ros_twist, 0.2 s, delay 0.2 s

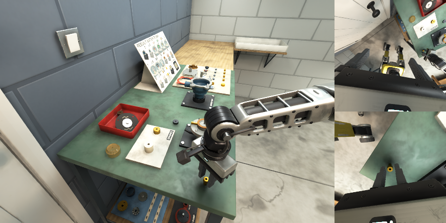R 303 -249 33, 0 0 -100, 99 14 0, 25. L 380 136 457, 0 0 -100, 0 -100 0, 110. Base. Head -25 36. Camera 119 -37 460, 73 -34 -59, -42 -91 0

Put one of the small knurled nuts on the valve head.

right_twist: {linear: {x: 0.000, y: 0.000, z: 0.000}, angular: {x: 0.00, y: 0.00, z: 0.00}}
right_gripper: {position: 0.009}
left_twist: {linear: {x: 0.000, y: 0.000, z: 0.000}, angular: {x: 0.00, y: 0.00, z: 0.00}}
left_gripper: {position: 0.110}
cmd_vel: {linear: {x: 0.000, y: 0.000}, angular: {z: 0.00}}
head: {pan: 0.00, tilt: 0.00}
